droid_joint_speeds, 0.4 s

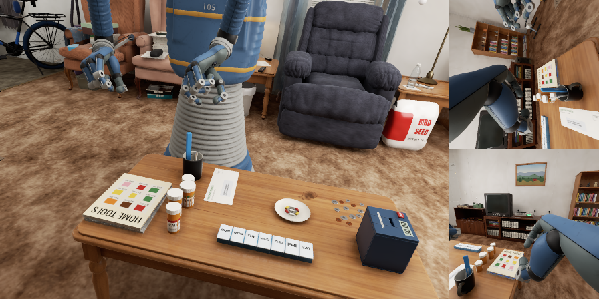R joints 103 2 -16 125 -35 93 35, 563 -238 293, 34 55 -76, 93 -5 37, 18, tips 29 44 176, 31 106 179, 11 70 119, -18 65 106. L joints 110 -3 25 132 15 83 -77, 549 121 300, 57 43 -70, -64 77 -6, 25, tips 30 -40 176, 31 -111 178, 10 -70 120, -19 -65 107. Torso joints 211. Camera 1558 374 671, -87 -15 -47, -21 97 8

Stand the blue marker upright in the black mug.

done
